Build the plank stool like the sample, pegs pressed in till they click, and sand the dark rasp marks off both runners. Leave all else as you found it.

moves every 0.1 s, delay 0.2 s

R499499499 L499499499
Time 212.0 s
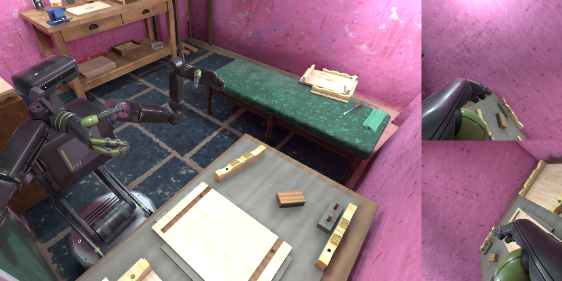C544 R436607378595500531530528409096t515488623i521606624m504606625r487607622l472604602e365626319 L497631470525509404403497474096t515512623i521394624m504394625r487393622l472396602e448701514

hold
Ri501500500r500489501l500498501
Ri502500500m501500500r500458494l502476507
Rm502500500r502437467l506446496
Rm502500500r503451448l507440468
Ri501500500l504464455
Rl501491466
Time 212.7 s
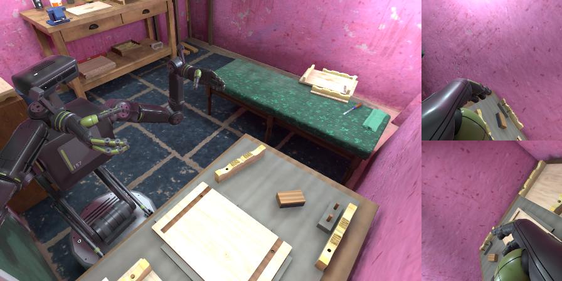C544 R436606378595500531530528409096t515488623i523605624m505606625r488560612l475574609e365626319 L497631470525508404403496474096t515512623i521394624m504394625r487393622l472396602e448701514

Rl500501487
Rr500501495l501500495
Rl501500497 B503502503
B512506510
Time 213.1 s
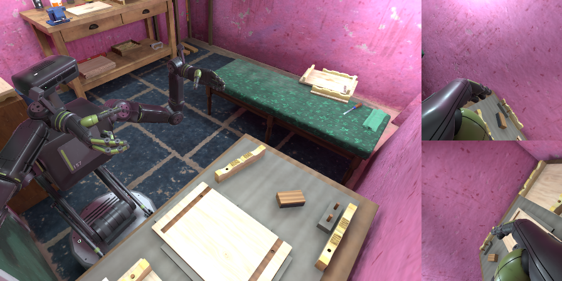C544 R436606378595500531530528409096t515488623i524605624m506606625r490539570l478539563e365626319 L497631470525508404403496474096t515512623i521394624m504394625r487393622l472396602e448701514

B525511519
B537516529
B546521536
B552525542
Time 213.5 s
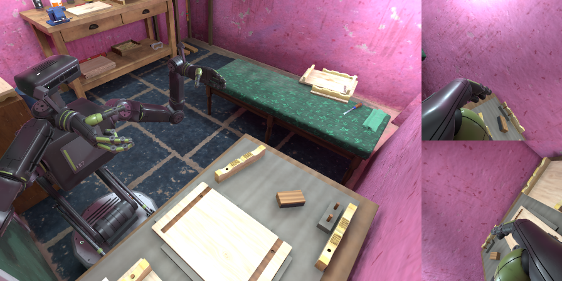C544 R441606380594499534533527410096t515488623i524605624m506606625r490540566l479539560e373626319 L499630474528508404404497472096t515512623i521394624m504394625r487393622l472396602e451701515

B556528545
B556528546
B554527544
B549524540
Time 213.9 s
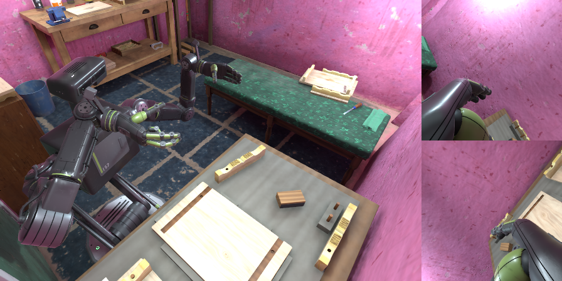C544 R476607387589500547545528415096t515488623i524605624m506606625r490540566l479539560e421626319 L521631489541509409409496459096t515512623i521394624m504394625r487393622l472396602e467701525

B543520534
B533515526
B522510517
B509504508
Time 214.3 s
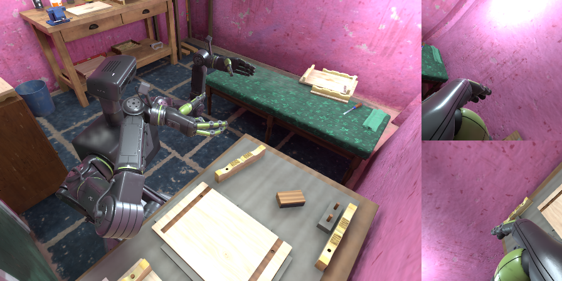C544 R504607398583500556554528421096t515488623i524605624m506606625r490540566l479539560e453626323 L537631504551509414414496449096t515512623i521394624m504394625r487393622l472396602e477701533

R495498499
hold
hold
hold
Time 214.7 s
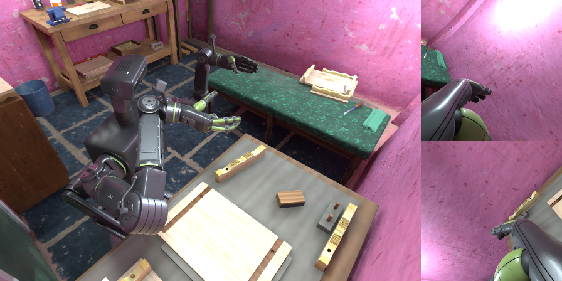C544 R507606401581499558556528422096t515488623i524605624m506606625r490540566l479539560e456626324 L538630507553508415415497447096t515512623i521394624m504394625r487393622l472396602e478701534

hold
hold
hold
hold
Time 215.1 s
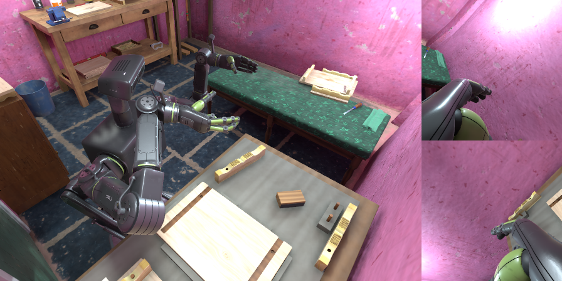C544 R507607401581500558556528422096t515488623i524605624m506606625r490540566l479539560e457626324 L538631507553509415415496447096t515512623i521394624m504394625r487393622l472396602e478701534

R508508495497501504500t500505501i500492501m500495500
R518517492494503508500
R526524489492504512500t500505501m500495500
R530527488491504514500i500499500m500499500
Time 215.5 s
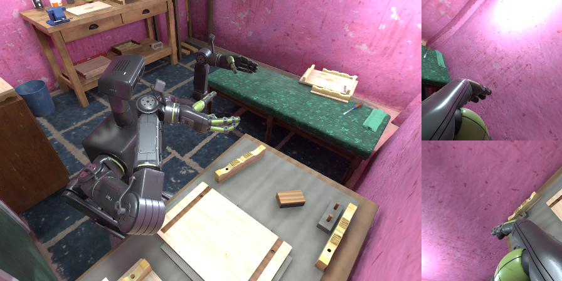C544 R510609399582505557554527420096t515491624i524600625m506603625r490540566l479539560e457627324 L538630507553508415415497447096t515512623i521394624m504394625r487393622l472396602e478701534

R531528487491504514500t500510502i500496501m500496501r500500499l500501499
R530528487491505514500t500502500i500501500m500497500r500501500
R531528487490505514500t500508501i500497500m500496500r500500499
R531529487490505514500t500515501i500493501m500493500r500500497l500500497
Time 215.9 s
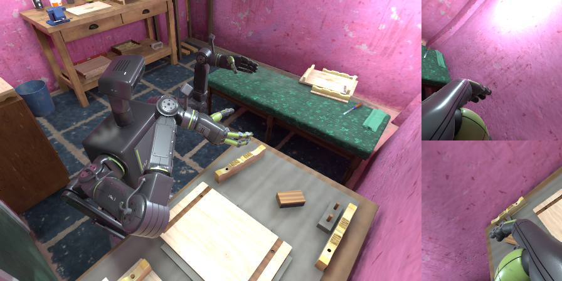C544 R521620395582525551545527415087t515496625i524596626m506600626r490540566l479539560e459630324 L538631507553509415415496447096t515512623i521394624m504394625r487393622l472396602e478701534

R531529488490504514500t500497500i500502500m500501500r500500501l500500501
R531528487490504514500t500491499
R531528488491505514500r500500502l500500502
R532529488491505514500m500501500
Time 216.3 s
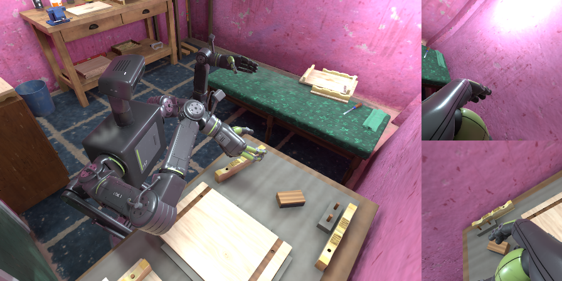C544 R536636389576552539533521408078t515502626i524595626m506596626r490540565l479539559e464632329 L538631507553509416415496447096t515512623i521394624m504394625r487393622l472396602e478701534

R532530488490505514500
R531529488490505514500
R531528488490505514500
R531528488490504513500
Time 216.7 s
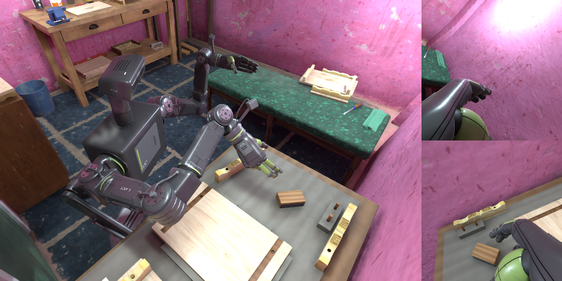C544 R550650383565572525522514403087t515496625i524598626m506598626r490540566l479539560e471633338 L538631507553509416415496447096t515512623i521394624m504394625r487393622l472396602e478701534

R529526489491504512500
R525522490493504510500
R518516493494503508500
R512511495496502506500
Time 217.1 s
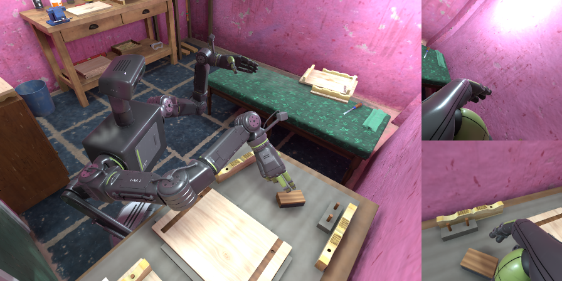C544 R561661378551585512515505401087t515496625i524598626m506598626r490540566l479539560e476635348 L538631507553509416415496447096t515512623i521394624m504394625r487393622l472396602e478701534

R505505497498501502500
R501501498499500500500
hold
hold
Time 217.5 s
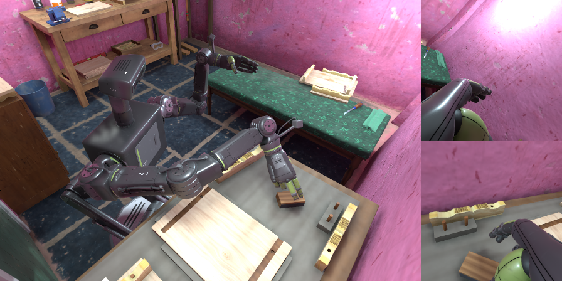C544 R567667376543590506512501401087t515496625i524598626m506598626r490540566l479539560e479637357 L538631507553509416415496447096t515512623i521394624m504394625r487393622l472396602e478701534

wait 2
R498498500
hold
R498497499
hold
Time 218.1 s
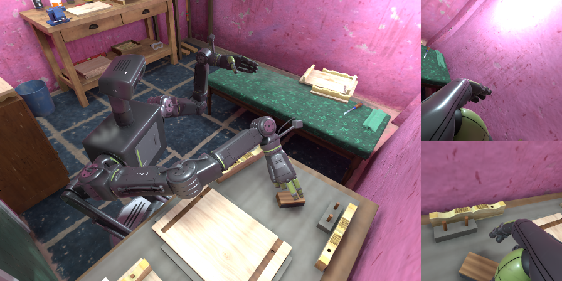C544 R567667376543590505512500401087t515496625i524598626m506598626r490540566l479539560e479637357 L538631507553509415415496447096t515512623i521394624m504394625r487393622l472396602e478701534

hold
hold
R500514497t500503500i500496500m500496500
R501528495
R501534494m500496500
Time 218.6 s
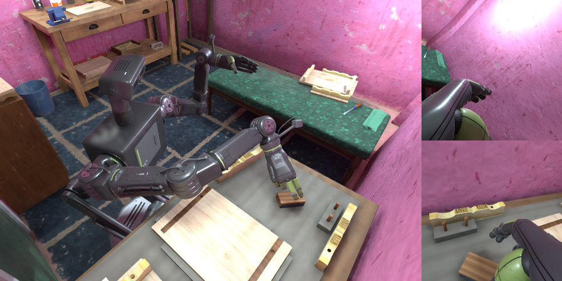C544 R566666376543590505512500401087t515496625i524598626m506598626r490540566l479539560e479637357 L538631507553509415415496447096t515512623i521394624m504394625r487393622l472396602e478701534

R501532496t500502500i500497500m500495500
R501527497t500503500i500497500
R501521499i500497500m500495500
R500517500i500497500m500495500
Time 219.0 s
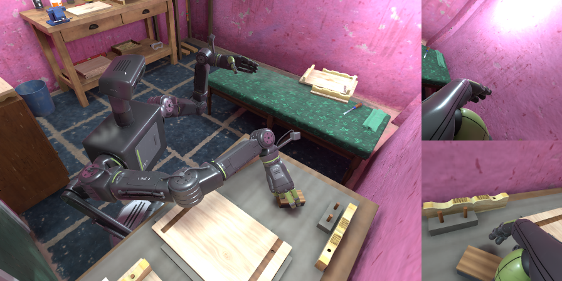C544 R568681374543590505512500401077t515500625i524592626m506592626r490540566l479539560e480645353 L538631507553509415415496447096t515512623i521394624m504394625r487393622l472396602e478701534

R500515500t500502500i500497500m500495500
R500509499i500497500m500495500
Ri500497500m500495500
Rt500502499i500497499m500495500
